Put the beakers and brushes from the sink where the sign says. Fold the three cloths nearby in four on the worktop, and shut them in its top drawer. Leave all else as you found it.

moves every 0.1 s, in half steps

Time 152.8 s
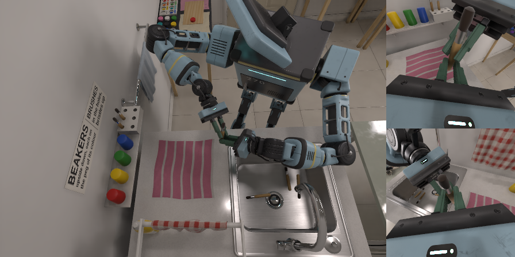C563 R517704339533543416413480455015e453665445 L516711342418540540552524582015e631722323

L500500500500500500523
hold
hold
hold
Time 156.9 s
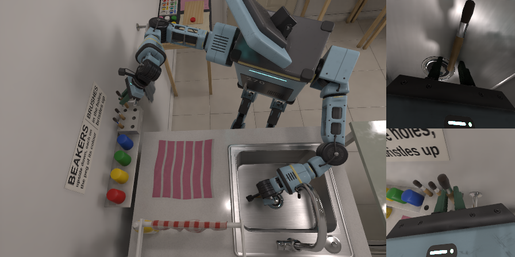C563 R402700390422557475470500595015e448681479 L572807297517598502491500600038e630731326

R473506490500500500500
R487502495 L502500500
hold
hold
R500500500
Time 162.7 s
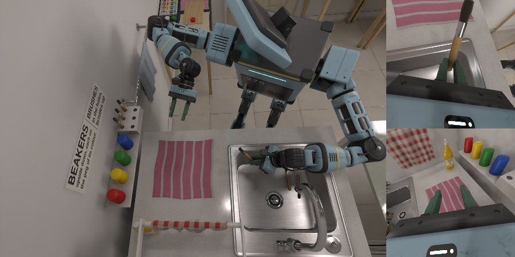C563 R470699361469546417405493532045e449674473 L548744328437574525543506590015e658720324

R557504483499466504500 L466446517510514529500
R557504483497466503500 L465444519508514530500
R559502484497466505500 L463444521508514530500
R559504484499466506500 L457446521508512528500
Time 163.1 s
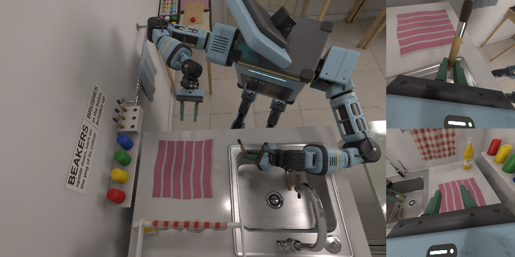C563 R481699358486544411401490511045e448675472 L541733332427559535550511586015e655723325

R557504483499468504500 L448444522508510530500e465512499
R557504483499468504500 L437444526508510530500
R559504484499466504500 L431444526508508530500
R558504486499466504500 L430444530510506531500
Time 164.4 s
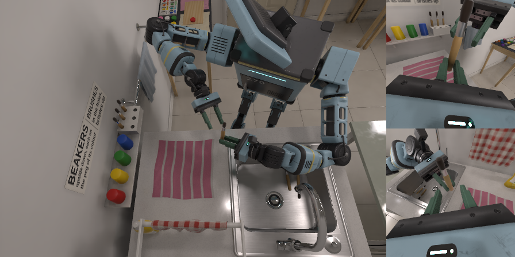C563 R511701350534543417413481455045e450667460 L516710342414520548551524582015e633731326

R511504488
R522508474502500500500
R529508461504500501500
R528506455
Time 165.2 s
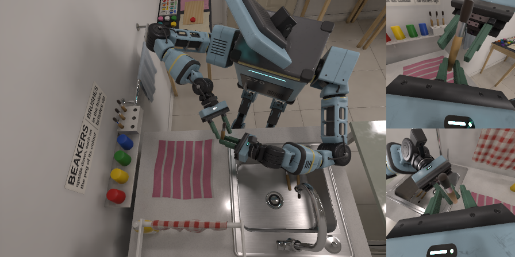C563 R518702340534545417413482455045e454664445 L516710342414520548551524582015e633731326

R500500500
hold
R500500500502500502497
hold
R500500500500500500500
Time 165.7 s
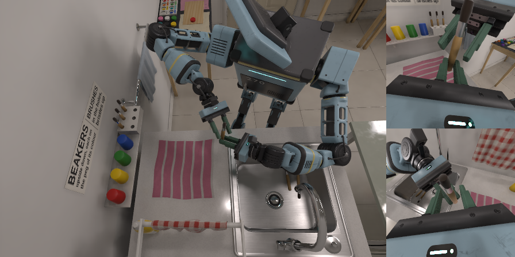C563 R518702340533546418413481454042e454663445 L516710342414520548551524582015e633731326

R500502500500500498497
hold
R500500500500500500497
hold
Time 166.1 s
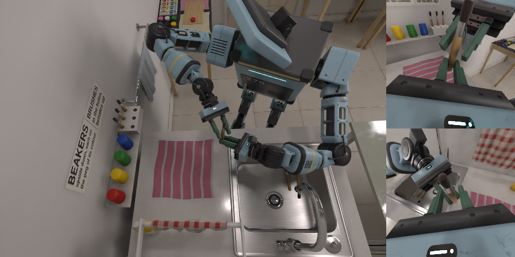C563 R518702339534545418413482454036e454663445 L516710342414520548551524582015e633731326

R500500500500500500497
R500500500
R500500500500500500497
hold
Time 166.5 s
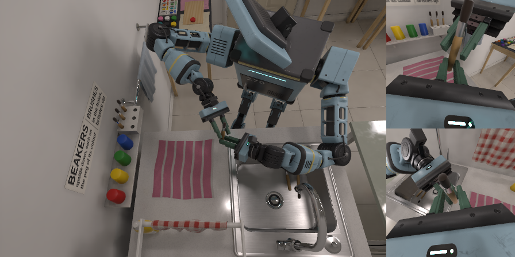C563 R518702340534545418413482454030e454663445 L516710342414520548551524582015e633731326

R500500500500500500497
hold
R500500500500500500497
hold
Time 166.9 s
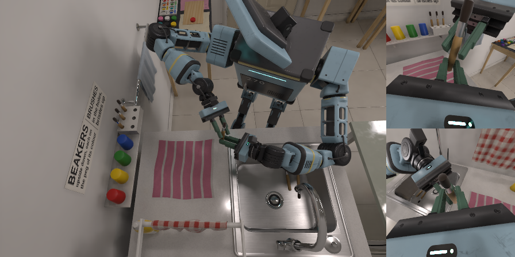C563 R518702340534545418413482454024e454663445 L516710342414520548551524582015e633731326

R500500500500500500497
hold
R500500500500500500497
hold
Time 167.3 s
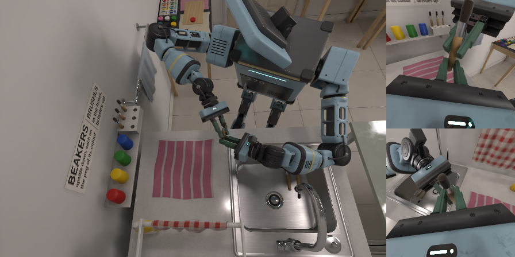C563 R518702339534545417413482455018e454663445 L516710342414520548552524582015e633731326

R502500500500500500497
hold
R502500500500500500497 L500500500
hold
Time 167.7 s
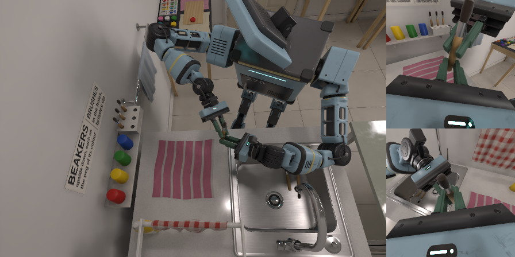C563 R518702339533545417413482455016e454663445 L516710342415520548552524582015e633731326

hold
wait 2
L498500500500500500523
hold
L500500500
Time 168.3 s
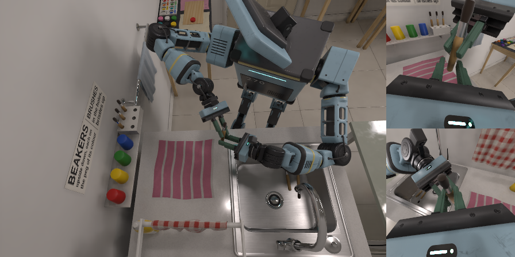C563 R518702339533545417413482455015e454663445 L516710342414520548552524582035e633731326

hold
hold
hold
R491494512500502500500 L516498491500500498500
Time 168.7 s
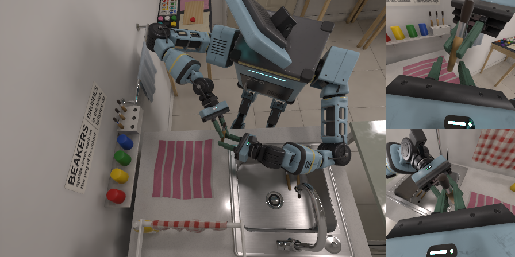C563 R518702339533545417413482455015e454663445 L516710342414520548552524582038e633731326

R480488526500504500500 L532498482501498496500e530490494
R465484531500514498500 L543506479502494490500e546486493
R451486530501522496500 L547518479503492484500e553484493
R442492524501528496500 L547534479505488477500
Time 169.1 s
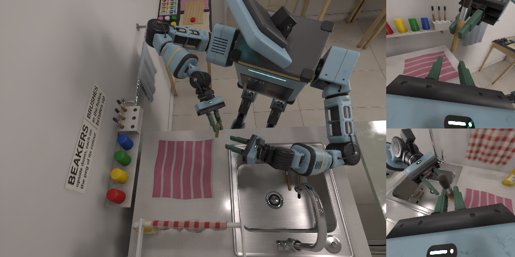C563 R513700345528545415409483461015e452664454 L523711338414524545550520584038e642729325

R437496519501532496500 L543542482506486471500
R435494519501534496500e489522534 L542544484506484471500
R437494519501532496500 L542546486504484470500
R435496519501532496500 L544546487504484470500
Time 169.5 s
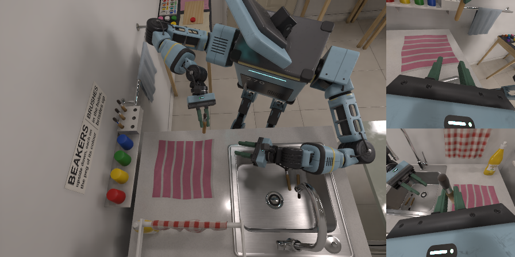C563 R497698350506545411402487486015e450669462 L534722334417542536542505591038e652724324

R434496521501532496500 L542544486506484471500
R436496521501534496500 L540544486506482473500
R436496521501534496500 L536542485505478475500
R434496521501534494500 L532540484505476477500
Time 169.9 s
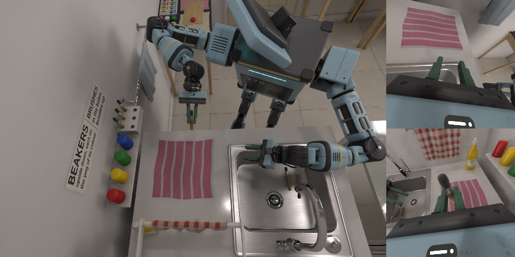C563 R485698354489546412401490507015e449671467 L541730332422555529531495595038e659721325

R434496521501532494500 L528540485505474478500
R436494523501532496500 L528540485504472480500
R436494523501534496500e498510512 L528540485504472482500
R436496523501534496500 L528538483504472482500e518488502
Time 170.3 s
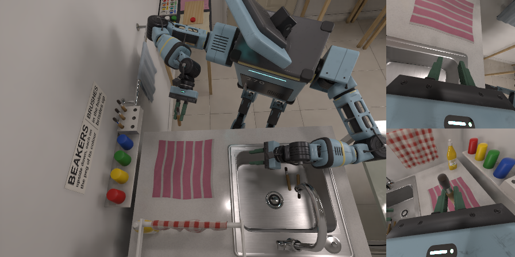C563 R469697359467547418406494534015e449672471 L548740328427567514507487599038e664719326

R436498523501534496500 L528538483506472481500
R436494523501532496500 L530536484506472481500
R439498520503532497500 L530540486504472480500
R442498514501534496500 L530540486504472480500
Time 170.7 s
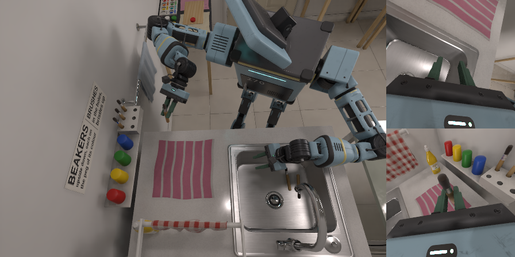C563 R455696364450550429417496556015e449673472 L555748325436576502484484597038e667718326

R445500509501534496500 L530540486504472480500
R445502507501532496500 L532540486504472480500
R446504505501532496500 L532538486504472480500
R446502505501534496500 L532540486504470482500
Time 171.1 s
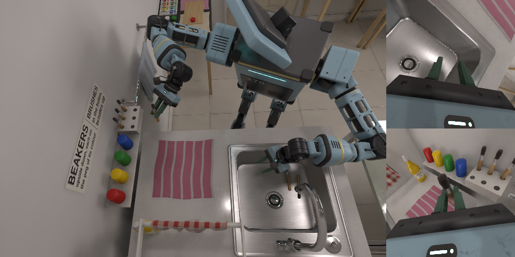C563 R443697366436552443433499574015e449670468 L561757322448585493461484591038e667719327

R448502505501534494500 L532542484503470486500
R448502505501532494500e502490472 L534542483502468488500
R448502505501532496500e500496469 L537542481502466490500
R447502507501532496500 L539544482502466490500
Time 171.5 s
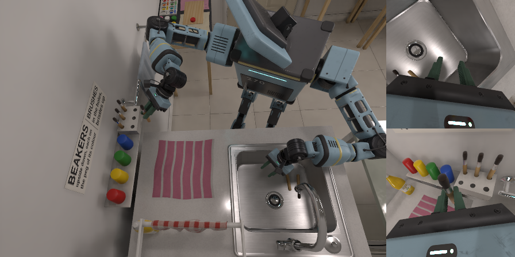C563 R431697367426555461453500588015e450668462 L569766318458589483439486578038e669721328

R448504505501530496500 L539544482502468492500
R449504499500522498500 L537542481502468492500
R450508494500514498500 L538544484502466492500
R452510488 L538544484502466492500e509508506
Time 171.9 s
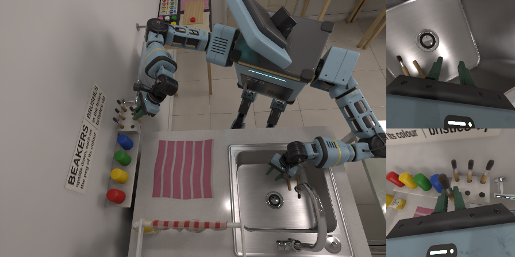C563 R422698367422557474468500595015e451667457 L576774315467592477423489563038e671724330

R454510486500502500500 L538542484502468492500
R462510488 L538542484502468492500
R473506492 L538544484502468492500
R487502495 L538542484502466492500
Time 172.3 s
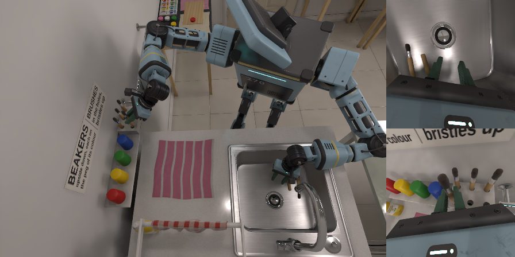C563 R412701365422558475470500595015e450668455 L585785311481594471408493539038e673726331

R496500499 L542542486504466491500
L549544490508468491500
L557544494512472492500
R500500500 L562544499516474493500
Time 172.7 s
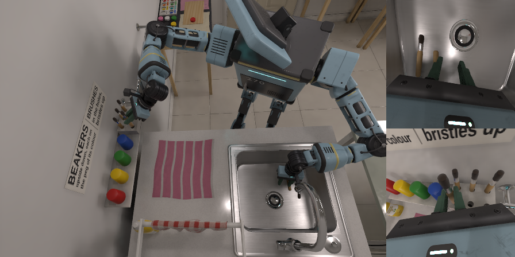C563 R411701365422557475470500595015e450668455 L596794308493596474401497516038e675729334

L561542503516476493500
L544544503511482494500e514500509
L526544501507490497500
L510534502
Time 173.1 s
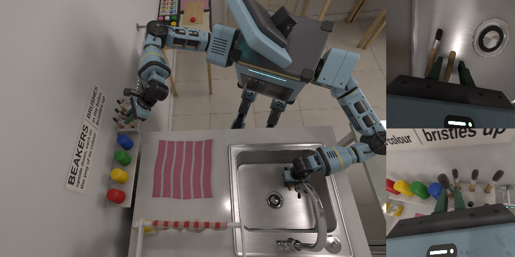C563 R411701365422557475470500595015e450668455 L605803309499598481400500503038e678730336

L503524503
L500514500500500500500
L500508500
hold
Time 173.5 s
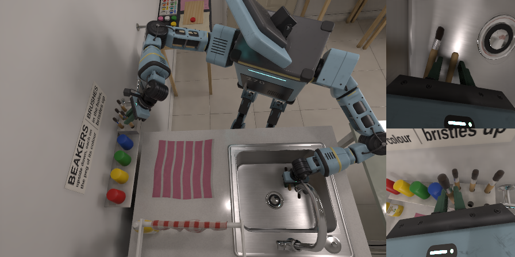C563 R411701365422557475470500595015e450668455 L606808309500598483400500502038e678731336

hold
L500500500
R500502502
R498506502
R498508502
R498510502
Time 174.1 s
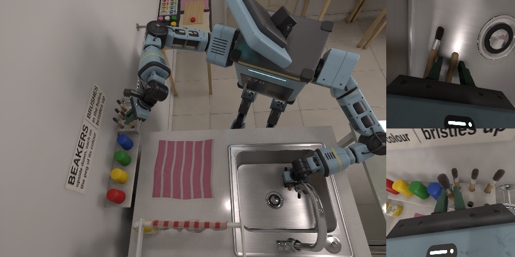C563 R411702365422557475470500595015e450668455 L606808309500598482400500502038e678731336

R500512502
R500514500
R500516500
R500518500
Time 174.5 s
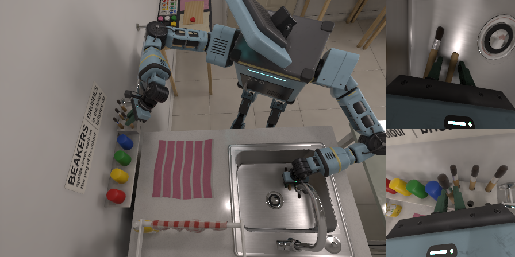C563 R411705365422557475470500595015e450669455 L606808309500598482400500502038e678731336

R500522500
R500524500
R500524500
R500520500
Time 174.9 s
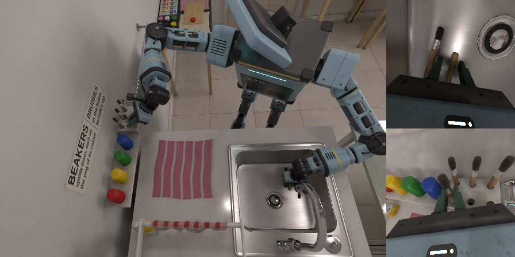C563 R411710365422557475470500595015e449671455 L606808309500598482400500502038e678731336

R500514500
R500508500
hold
hold
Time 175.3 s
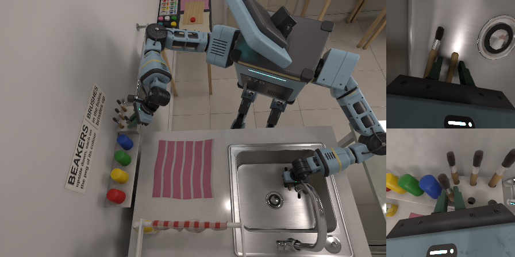C563 R411712365422557475470500595015e449671455 L606808309500598482400500502038e678731336

hold
R500500500500500500512 L500500500500500500495
hold
L500500500500500500495
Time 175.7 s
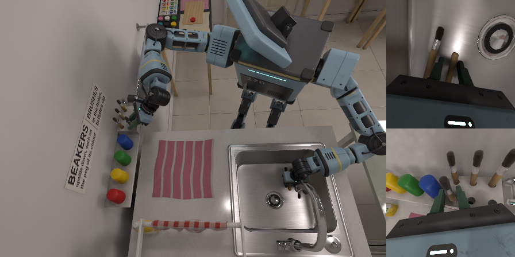C563 R411712365422557475470500595027e449671455 L606808309500598482400500502028e678731336

hold
L500500500500500500495
hold
L500500500500500500495
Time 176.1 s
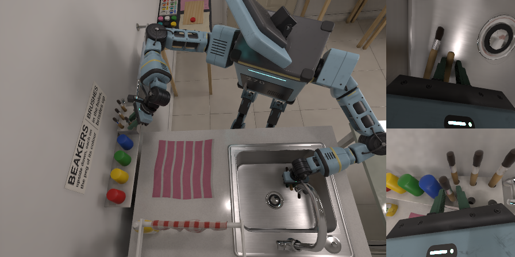C563 R411712365422557475470500595027e449671455 L606808309500598482400500502023e678731336

hold
L500500500500500500495
hold
L500500500500500500495
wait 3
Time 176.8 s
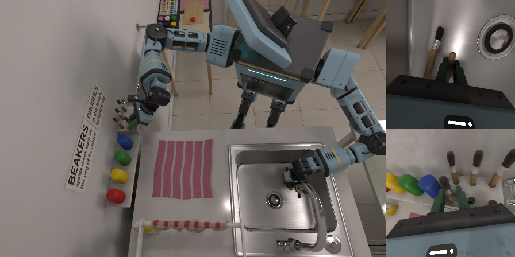C563 R411712365422557475470500595027e449671455 L606808309500598482400500502015e678731336

R512494502 L496484499
R525488507 L488464499497498503500
R540480513 L468448497492496507500
R550478517500500500503e502494511 L447442497487494512500
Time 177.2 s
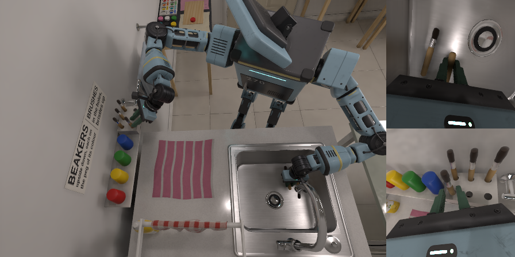C563 R417708367422557475470501595027e449670456 L601799309496598479400496500015e678730336

R555478512500494502500e501496515 L433438500488492516500
R554482507500486502503e500498518 L429442507494490519500
R555484501500476502500e499502524 L432438514501490523500
R556488496499470504503 L436434523511490525500
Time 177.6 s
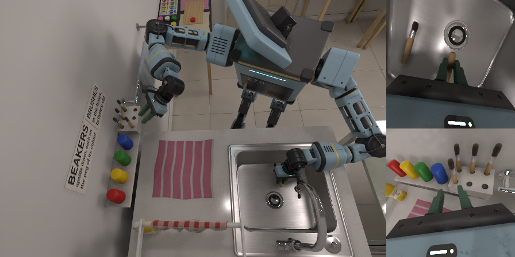C563 R428705368424556467460500592033e449670460 L588788310486596475402484494015e672729333

R557490494499468506500 L437432528517490526500
R557488492499466506503 L437430528518490528500e484488486
R557490492499466504500 L438430530518490528500
R557490494499468504503 L441430528519490527500
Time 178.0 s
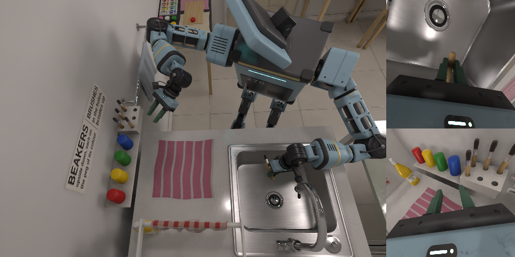C563 R442702366434552446437499577042e449672466 L573771317466593486409464482015e669728330

R557488494499468504500 L441432528519492527500
R559490494499466504503 L443436527519492527500
R559490494499466504500 L450442524524492523500
R559488494499466506500 L457448521526494520500
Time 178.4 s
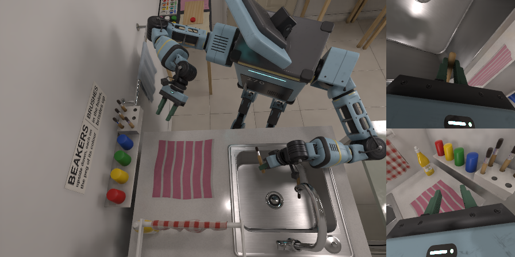C563 R454699365447550431420497559045e449673471 L561757322450586498418452470015e665728329

R559492490499466506500 L461450518529494518500
R558496488497466503500 L464452517529494518500
R557500483497468503500 L463452519529494518500
R557502483499468504500 L463452519529494518500e486500497
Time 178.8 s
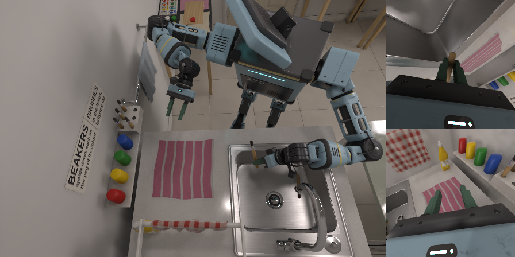C563 R465698363462547420409495541045e449674473 L554748326440579512425449457015e661728328

R557504481499466504500 L463452519529496518500
R557504481499466504500 L466452517527496518500
R557506483499466506500e497506493 L466454517529496518500
R559504484499466506500e498504489 L464450517529494518500
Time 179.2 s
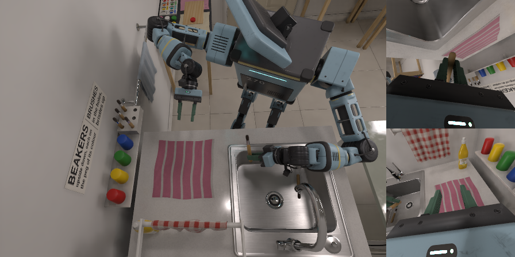C563 R478699359481545413402491517045e448674472 L547737330429566525434450444015e657729327

R557504483499468504500e498500489 L459452518529494516500
R559502484497468503500 L455454521529496516500
R559502484497466503500 L446452521529498516500
R558504486499466504500 L442454522532498515500
